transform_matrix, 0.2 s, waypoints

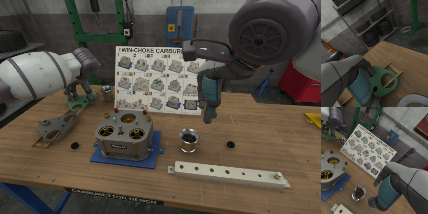R 718 -210 1044, 0 0 -100, 99 15 0, 23, tips 21 28 153, 22 88 155, 8 54 93. L 962 368 861, 0 1 -100, -15 -99 -1, 78, tips 22 -6 153, 30 -103 154, 6 -104 155. Camera 385 -147 1284, 80 14 -59, 16 -99 -1
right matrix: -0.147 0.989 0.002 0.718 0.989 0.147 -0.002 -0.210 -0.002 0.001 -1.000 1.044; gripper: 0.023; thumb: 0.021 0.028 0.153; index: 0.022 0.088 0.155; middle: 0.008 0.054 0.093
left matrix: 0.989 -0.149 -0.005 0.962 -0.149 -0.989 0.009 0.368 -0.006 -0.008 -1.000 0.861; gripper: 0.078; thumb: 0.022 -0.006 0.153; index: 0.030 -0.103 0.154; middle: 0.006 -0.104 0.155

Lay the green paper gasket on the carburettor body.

right matrix: -0.148 0.989 0.002 0.718 0.989 0.148 -0.002 -0.210 -0.002 0.001 -1.000 1.044; gripper: 0.024; thumb: 0.021 0.027 0.153; middle: 0.009 0.054 0.093
left gripper: 0.062; thumb: 0.022 -0.012 0.153; index: 0.030 -0.099 0.154
